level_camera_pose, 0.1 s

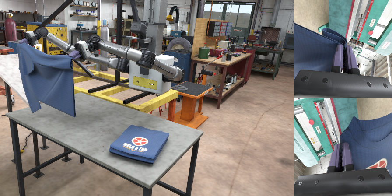R -881 240 1718, -57 42 -71, 27 91 32, 4. L -404 240 1328, -57 42 -70, -27 -91 -33, 6. Base. Camera 762, 2 32 95, 100 -7 0
R280560679443542429527591532004 L399560582443542430473409467006 B500500500

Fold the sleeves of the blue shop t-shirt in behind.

R280560680442542430527591532001 L399561582443542430473409467007
